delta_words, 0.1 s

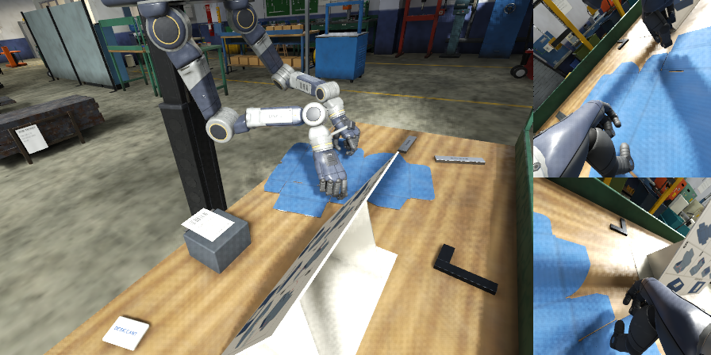R 158 487 665, -3 99 10, 30 10 -95, 17, tips 17 25 106, 17 70 108, 6 44 75, -10 40 66, -22 39 60. L 250 487 913, 0 100 0, -54 0 84, 17, tips 17 -25 107, 17 -69 107, 6 -44 74, -10 -40 66, -21 -39 60. Base. Camera 521, -4 53 85, 100 8 0

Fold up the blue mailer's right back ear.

R down 6 away 1 close 1t500500500i500500500m500500500r500500500l501500500 L down 6 tipaway 0 close 1t500500500i500500500m500500500r500500499l500500500 B500500500
